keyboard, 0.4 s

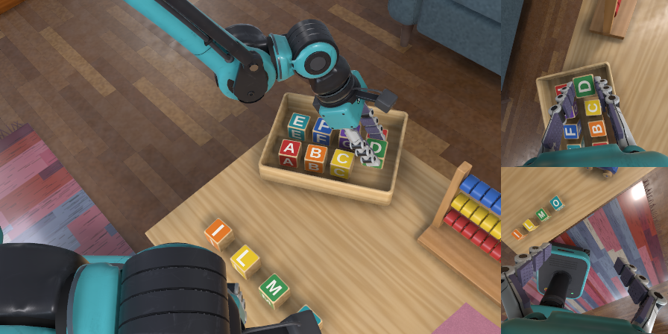R -82 545 89, 0 100 0, -5 0 -100, 116. L 142 710 499, 43 90 -6, -32 9 -94, 38. Camera 1264, -10 83 55, 99 11 0

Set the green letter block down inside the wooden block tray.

L> a3 f35 w3 x10
